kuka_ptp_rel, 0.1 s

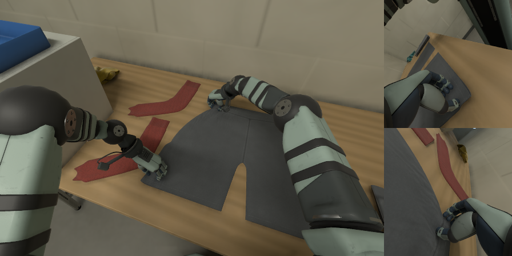R joints 100 18 28 42 5 -30 -67, 716 -247 13, 11 -14 -98, 77 64 -1, 25, tips 12 21 104, 17 58 105, 4 59 105, -10 56 102. L joints 121 -12 -10 90 -60 -33 -83, 435 55 13, 1 0 -100, 51 86 0, 23, tips 13 -22 104, 18 -57 105, 3 -58 105, -10 -56 102. Torso joints 649. Base. Head -12 49. Camera 130 -16 579, 64 -13 -75, -20 -98 0

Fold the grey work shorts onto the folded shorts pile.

R: PTP_REL {A1 0.12, A2 0.06, A3 -0.01, A4 0.22, A5 0.01, A6 0.11, A7 -0.01}
R: GRIP(0.0)
R: SET_thumb({thumb_x 1.5, thumb_y 11.4, thumb_z -6.8})
R: SET_index({index_x 0.0, index_y -6.6, index_z -3.0})
R: SET_middle({middle_x 0.0, middle_y -3.7, middle_z -1.6})
L: PTP_REL {A1 0.08, A2 -0.04, A3 0.00, A4 0.11, A5 0.00, A6 0.05, A7 -0.02}
L: GRIP(0.0)
L: SET_thumb({thumb_x 0.9, thumb_y -8.9, thumb_z -4.9})
L: SET_index({index_x -0.5, index_y 5.2, index_z -1.6})
L: SET_middle({middle_x 0.5, middle_y 2.9, middle_z -1.0})
